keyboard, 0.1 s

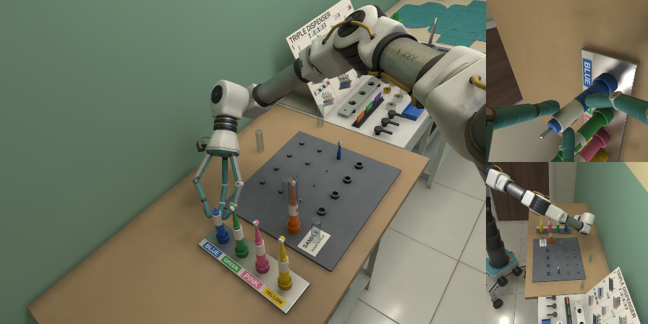R -140 658 544, -16 62 -76, 88 44 17, 35, tips 0 -17 199, 26 16 200, -20 14 200. Base. Camera 1610, -8 67 74, 99 11 0

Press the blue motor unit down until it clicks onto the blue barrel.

> d1 r1 s1 i5 q1 z15 thumb 0 -5 0 index 1 1 0 middle -2 0 0
